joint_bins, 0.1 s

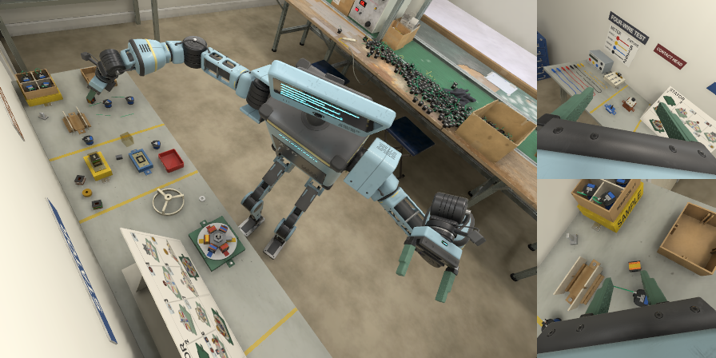R joints 132 91 -102 73 -113 64 48, 435 -807 74, 27 -47 -84, -87 -50 0, 49. L joints 50 73 41 133 65 -93 -132, 426 478 388, 93 17 -32, 25 -94 22, 110. Torso joints 335. Base. Camera 878 191 968, -57 -20 -79, -59 77 23

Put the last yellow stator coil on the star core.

125 124 127 119 129 126 131 112 128 128 128 128 128 128 128 255 128 128 128 128
